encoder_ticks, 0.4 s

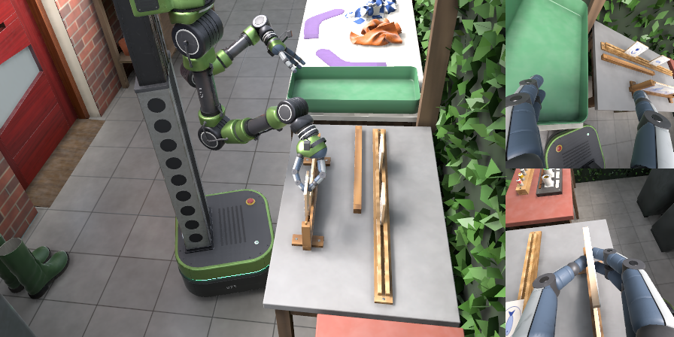R joints 34 -7 132 155 73 -37, 331 -564 212, -28 -68 -67, -94 34 4, 2, tips 0 -9 144, 12 9 146, -12 10 146. L joints 22 -17 130 80 -102 65, 429 142 192, 60 -51 -62, -33 -86 38, 126, tips 0 75 145, 12 -74 147, -12 -74 147. Torso joints 636. Base. Camera 168 -1556 1220, 1 74 -67, 99 -11 -11
2436,1972,3545,3816,2875,1623,2,0,-9,144,12,9,146,-12,10,146,2299,1851,3522,2962,892,2792,126,0,75,145,12,-74,147,-12,-74,147,636,0,0,2048

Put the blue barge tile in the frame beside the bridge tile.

2435,1959,3531,3808,2849,1642,0,0,9,135,12,-7,139,-12,-5,138,2299,1850,3522,2962,892,2792,126,0,75,145,12,-74,147,-12,-74,147,636,0,0,2048
